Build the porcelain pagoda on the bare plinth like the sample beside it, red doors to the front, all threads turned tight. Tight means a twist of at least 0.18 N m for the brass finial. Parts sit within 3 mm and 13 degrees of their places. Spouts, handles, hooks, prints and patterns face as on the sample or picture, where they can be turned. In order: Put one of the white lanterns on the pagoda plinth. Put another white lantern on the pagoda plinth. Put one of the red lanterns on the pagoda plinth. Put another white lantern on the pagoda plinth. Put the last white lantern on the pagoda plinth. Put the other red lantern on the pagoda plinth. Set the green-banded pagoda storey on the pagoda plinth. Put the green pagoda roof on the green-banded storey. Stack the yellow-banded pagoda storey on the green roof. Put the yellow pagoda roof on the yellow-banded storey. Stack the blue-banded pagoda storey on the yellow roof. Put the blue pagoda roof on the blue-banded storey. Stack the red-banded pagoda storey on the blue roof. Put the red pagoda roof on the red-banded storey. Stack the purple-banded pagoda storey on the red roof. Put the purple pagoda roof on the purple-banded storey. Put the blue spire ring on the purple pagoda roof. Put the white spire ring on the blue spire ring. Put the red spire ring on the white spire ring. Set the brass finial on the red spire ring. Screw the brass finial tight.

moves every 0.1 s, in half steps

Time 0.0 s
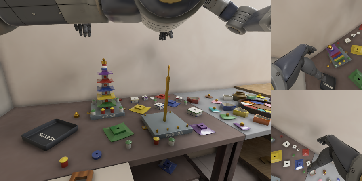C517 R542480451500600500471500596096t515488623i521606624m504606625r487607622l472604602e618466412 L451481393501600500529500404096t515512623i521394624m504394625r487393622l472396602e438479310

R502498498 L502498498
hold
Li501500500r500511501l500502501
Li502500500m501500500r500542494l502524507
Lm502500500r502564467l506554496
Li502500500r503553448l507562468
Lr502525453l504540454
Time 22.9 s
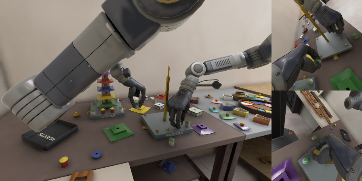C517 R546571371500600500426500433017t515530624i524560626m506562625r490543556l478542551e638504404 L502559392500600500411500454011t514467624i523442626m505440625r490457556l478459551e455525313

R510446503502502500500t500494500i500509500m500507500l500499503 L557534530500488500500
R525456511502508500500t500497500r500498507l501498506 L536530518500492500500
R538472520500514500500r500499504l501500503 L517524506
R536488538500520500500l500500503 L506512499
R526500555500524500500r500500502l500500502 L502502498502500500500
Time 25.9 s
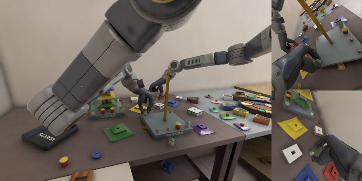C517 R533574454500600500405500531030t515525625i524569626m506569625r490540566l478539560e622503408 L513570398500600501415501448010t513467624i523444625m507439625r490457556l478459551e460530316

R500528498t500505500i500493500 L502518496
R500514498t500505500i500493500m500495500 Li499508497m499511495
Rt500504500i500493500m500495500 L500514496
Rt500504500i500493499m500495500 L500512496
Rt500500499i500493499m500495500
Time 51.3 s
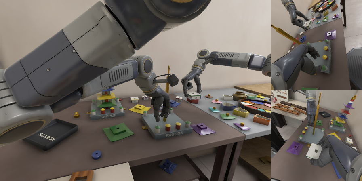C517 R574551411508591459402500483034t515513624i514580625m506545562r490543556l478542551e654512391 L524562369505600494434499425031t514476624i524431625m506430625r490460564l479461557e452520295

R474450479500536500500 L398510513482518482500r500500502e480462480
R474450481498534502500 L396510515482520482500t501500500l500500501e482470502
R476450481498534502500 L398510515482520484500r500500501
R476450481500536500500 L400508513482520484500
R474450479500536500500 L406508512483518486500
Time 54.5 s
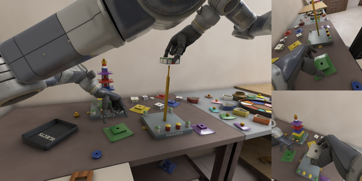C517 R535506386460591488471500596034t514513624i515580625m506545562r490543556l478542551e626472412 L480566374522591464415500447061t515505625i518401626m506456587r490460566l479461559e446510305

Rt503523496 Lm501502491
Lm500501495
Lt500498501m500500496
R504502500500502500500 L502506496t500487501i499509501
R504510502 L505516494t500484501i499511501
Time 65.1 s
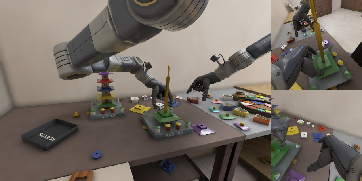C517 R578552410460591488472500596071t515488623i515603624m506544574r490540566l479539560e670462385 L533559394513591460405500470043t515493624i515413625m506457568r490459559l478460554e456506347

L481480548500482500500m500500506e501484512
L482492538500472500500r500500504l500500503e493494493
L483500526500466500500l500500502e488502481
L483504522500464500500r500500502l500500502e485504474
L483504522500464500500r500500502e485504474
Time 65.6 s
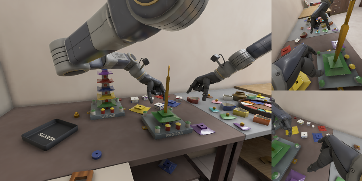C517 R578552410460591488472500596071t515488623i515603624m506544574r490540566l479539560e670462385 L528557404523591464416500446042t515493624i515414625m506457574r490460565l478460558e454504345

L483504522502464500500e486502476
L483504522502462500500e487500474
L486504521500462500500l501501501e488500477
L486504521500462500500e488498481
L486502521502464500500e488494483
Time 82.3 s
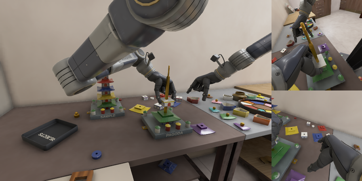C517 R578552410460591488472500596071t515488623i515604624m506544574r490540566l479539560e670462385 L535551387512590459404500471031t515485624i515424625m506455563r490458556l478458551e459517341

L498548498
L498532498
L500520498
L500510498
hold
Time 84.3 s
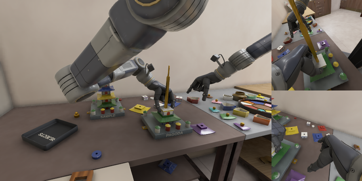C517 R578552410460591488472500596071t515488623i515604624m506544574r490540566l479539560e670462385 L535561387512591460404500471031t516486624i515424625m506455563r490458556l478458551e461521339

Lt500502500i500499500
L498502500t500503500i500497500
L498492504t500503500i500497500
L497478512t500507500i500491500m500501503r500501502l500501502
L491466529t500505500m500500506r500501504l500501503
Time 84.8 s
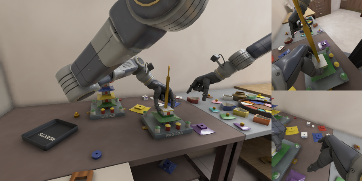C517 R578552410460591488472500596071t515488623i515604624m506544574r490540566l479539560e670462385 L535560388512591460404500471038t516490625i515419625m506455563r490458556l478459551e461520340

L485460547500498500500t499503500i500495500m500500506r501503505l501502506
L483470548500492500500m500500506r500501506l500500504
L481482542500486500500t499499500m500501506r500501506l501501506
L481492530500476500500t500493500i500506500m500501504l501501503e490492495
L482500520500468500500t500497500i500502500m500501503r500500503l501501503
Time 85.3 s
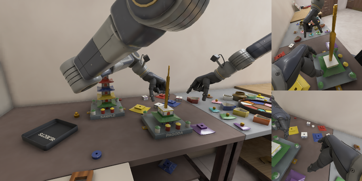C517 R578552410460591488472500596071t515488623i515604624m506544574r490540566l479539560e670462385 L531553400516591461407500463043t515493624i515414625m506456572r490460564l478460558e460516345

L482506514502466500500t500493500i500507500m500500501r500499500l501500500
L485506510502464500500t500501500i500498500r500500501l500500501
L485506510500464500500t500502500
L483506510500464500500
L483508510500464500500e490510467
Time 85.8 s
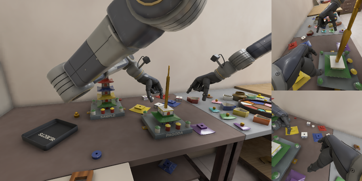C517 R578552410460591488472500596071t515488623i515604624m506544574r490540566l479539560e670462385 L526555404528591469427500432039t515490625i515416625m506456574r490460566l479461560e457520335

L485506510502464498500e492508467
L485506510502464498500
L485506510500464500500
L485506510500464502500
L485506510500464500500
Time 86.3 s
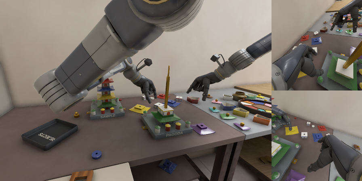C517 R578552410460591488472500596071t515488623i515604624m506544574r490540566l479539560e670462385 L522557408537591481455500411040t515491625i515416625m506456574r490460567l479461560e456523326

L485506510500464500500
L485508510500466500500e500510480
L485506510500466500500e502510482
L485506510500464500500e508514481
L487506511502464500500
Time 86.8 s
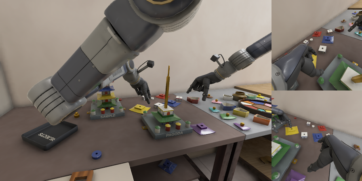C517 R577552410460591488472500596071t515488623i515604624m506544574r490540566l479539560e670462385 L518559412542591493484500401040t515491625i515416625m506456574r490460567l479461560e458527320

L487506511502464500500
L487506511500464500500
L485506510500464500500
L485506510500464500500e525524495
L487506511500464500500e526524499
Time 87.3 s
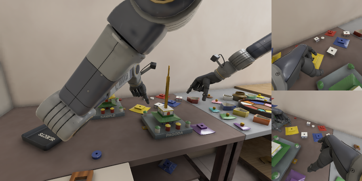C517 R578552410460591488472500596071t515488623i515604624m506544574r490540566l479539560e670462385 L514561416542590509522500402040t515491625i515416625m506456574r490460567l479461560e464534316

L487506511500464500500e530526501
L487506511500464500500e532524503
L487506511500464502500e534522506
L487506511500464502500e533520510
L487506511500464500500e529518513
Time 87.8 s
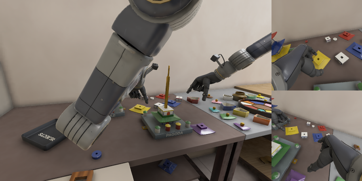C517 R578552410460591488472500596071t515488623i515604624m506544574r490540566l479539560e670462385 L510563420536591521551500414040t515491625i515416625m506456574r490460567l479461560e473540318

L487508511500464500500e526514517
L487506511502464500500e524510521
L489506511502464500500e522506523
L489506509500466500500e517504526
L491504509500472500500
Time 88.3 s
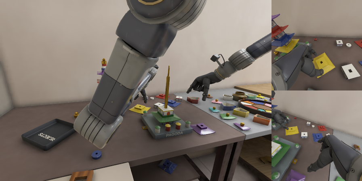C517 R578552410460591488472500596071t515488623i515604624m506544574r490540566l479539560e670462385 L506565424527590533577500436040t515491625i515416625m506456574r490460567l479461560e479543323

L493504505500480500500
L496502504500488500500
L498500500
hold
hold
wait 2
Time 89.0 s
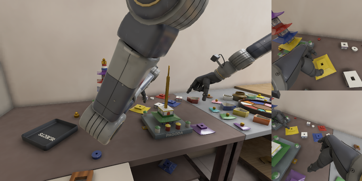C517 R578552410460591488472500596071t515488623i515604624m506544574r490540566l479539560e670462385 L505566425522591536585500447040t515491625i515416625m506456574r490460567l479461560e480543326

hold
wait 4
L502510500
L506524505
L507536507
L507542509t500496500i500504500
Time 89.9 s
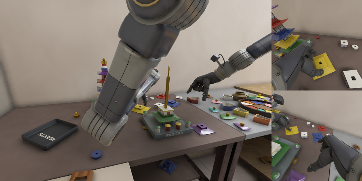C517 R578552410460591488472500596071t515488623i515604624m506544574r490540566l479539560e670462385 L506572427522591536585500447040t515491625i515416625m506456574r490460567l479461560e482544325

L507540509i500505500e504500504
L506528505t500496500i500505500
L502514502t500496500i500505500
L500504498i500505500
Lt500497500i500505500
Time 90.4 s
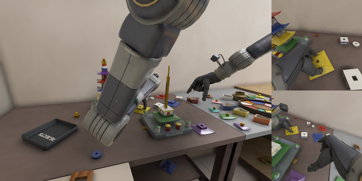C517 R578552410460591488472500596071t515488623i515604624m506544574r490540566l479539560e670462385 L507577428522591536585500447031t515485625i515422626m506456574r490460567l479461560e483544326

Lt500496500i500501500
Lt500496500
Lt500495500
Lt500495500
Lt500495500
Lt500494500i500501500
Lt499499500i500501500
Lt500492498i501509499m500500499r500499499l500500499
Lt501485496i502517497m500500497r500500497l501500497
Lt501477494i502524495
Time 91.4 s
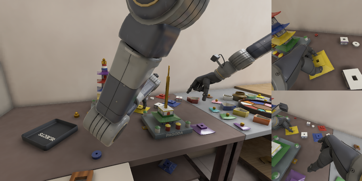C517 R578552410460591488472500596071t515488623i515604624m506544574r490540566l479539560e670462385 L507577428523591536585500447026t516481624i515422625m506456573r490460565l479461559e483544326

Lm500500497r500500497
Lm500500497r500500497l501500497
Lm500500497r500500497
Lm500500497r500500497
Lm500500497r500500497l500500498
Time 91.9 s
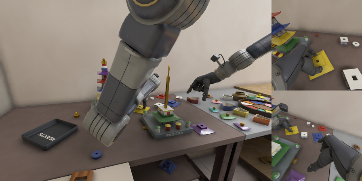C517 R578552410460591488472500596071t515488623i515604624m506544574r490540566l479539560e670462385 L507577428522591536585500447025t515480624i514423625m506456567r490460560l479461555e483544326

hold
Lm500500497r500499497l500500498
hold
Lm500500497l500499498
hold
Lm500499498r499499499
L498496498
L500486498r500499499l500499500
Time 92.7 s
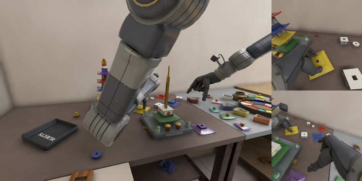C517 R578552410460591488472500596071t515488623i515604624m506544574r490540566l479539560e670462385 L507577428522591536585500447026t515480624i514423625m506455562r490459557l479460551e483544326

L500468500
L500446498500502500500
L503436492500508500500t501478495r499498499l500499499e480486514
L503442488500518500500e475486503
L506452485500526500500e477490491
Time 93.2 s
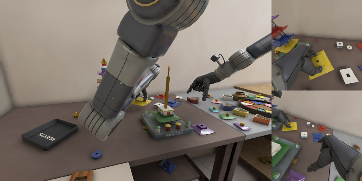C517 R578552410460591488472500596071t515488623i515604624m506544574r490540566l479539560e670462385 L508564427526591533579500439026t515480624i514423625m506455562r490457556l478458551e479541328

L508456483502532500500e477490487
L510454481502534500500
L510452481500536500500
L510454481500536500500
L510454481500536500500
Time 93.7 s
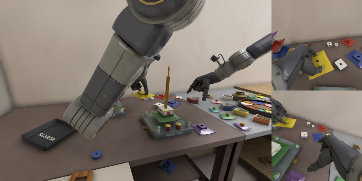C517 R578552410460591488472500596071t515488623i515604624m506544574r490540566l479539560e670462385 L511551422535591524555500417026t514480624i514423625m506455562r489457556l478458551e472538325

L510454481500536500500
L510454481500536500500e461468506
L510454481500536500500
L510454481500536500500
L510454481500534500500
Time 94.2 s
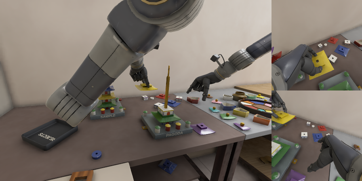C517 R578552410460591488472500596071t515488623i515604624m506544574r490540566l479539560e670462385 L514540417540591512526501404026t514480624i514423625m506455562r489457556l478458551e463530326

L512452481500534500500
L512454481498536500500
L512454481498536500500
L512454481500536498500e478464520
L514454481500536498500
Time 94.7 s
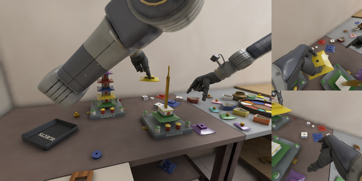C517 R578552410460591488472500596071t515488623i515604624m506544574r490540566l479539560e670462385 L518528412542591497492500400026t514480624i514423625m506455562r489457556l478458551e456521330

L514454481500536500500
L514454481500536500500
L512452481500534500500
L512452479500534500500
L514454481500536500500
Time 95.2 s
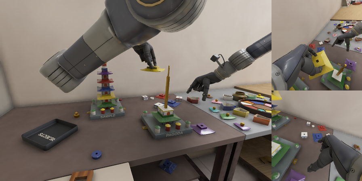C517 R578552410460591488472500596071t515488623i515604624m506544574r490540566l479539560e670462385 L522514406537591482456500410026t514480624i514423625m506455562r489457556l478458551e454512338

L514454481500536500500
L514456479500536500500e500464532
L514458479500536500500
L517460478498536500500
L519466476498536500500
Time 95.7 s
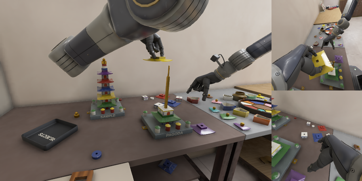C517 R577552410460591488472500596071t515488623i515604624m506544574r490540566l479539560e670462385 L525504401530591471430500428026t514480624i514423625m506455562r489457556l478458551e455503347

L519474474500534500500
L520484468500534500500
L522494464500536500500
L526502463500536500500e514498518
L526510463500534500500
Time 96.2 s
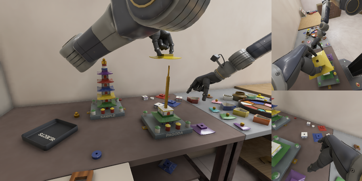C517 R578552410460591488472500596071t515488623i515604624m506544574r490540566l479539560e670462385 L531501391517591462409500459026t514480624i514423625m506455562r489457556l478458551e459501354

L524514466500528500500
L517516474498522500500
L510518483500512500500
L505516490500506500500
L500508496
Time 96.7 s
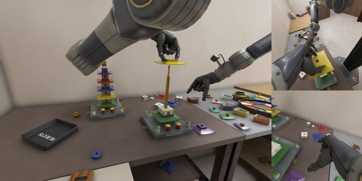C517 R578552410460591488472500596071t515488623i515604624m506544574r490540566l479539560e670462385 L535505386511591459404500473026t514480624i514423625m506455562r489457556l478458551e462504356

hold
hold
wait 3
L498506496500498498500
L499516494
L500528496
